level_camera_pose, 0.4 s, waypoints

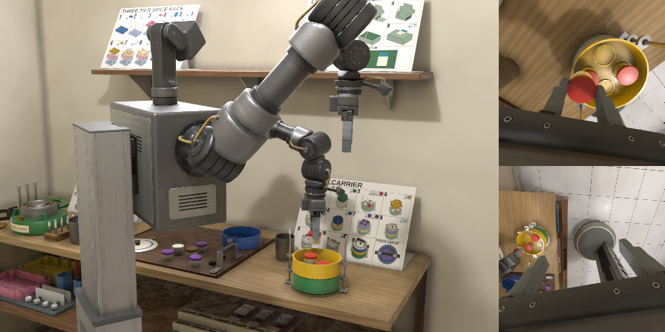R 236 200 1328, 0 100 0, -20 0 -98, 110. L 210 550 1721, -1 100 0, 4 0 -100, 41. Camera 715, 0 19 98, 100 0 0
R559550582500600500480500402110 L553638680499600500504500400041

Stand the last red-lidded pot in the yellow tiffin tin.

L563650670500600500514500401031
